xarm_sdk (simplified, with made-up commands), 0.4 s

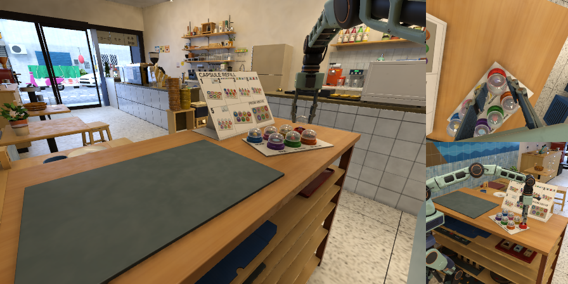R 476 -517 84, 0 0 -100, -85 -53 0, 51. Base. Camera 135 304 272, 69 -63 -35, -67 -74 1
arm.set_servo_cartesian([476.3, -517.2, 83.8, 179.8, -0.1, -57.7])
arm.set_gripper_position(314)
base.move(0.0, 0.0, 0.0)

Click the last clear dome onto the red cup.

arm.set_servo_cartesian([476.1, -518.0, 56.8, 179.8, -0.1, -57.7])
arm.set_gripper_position(288)
base.move(-0.2, 0.0, 0.0)
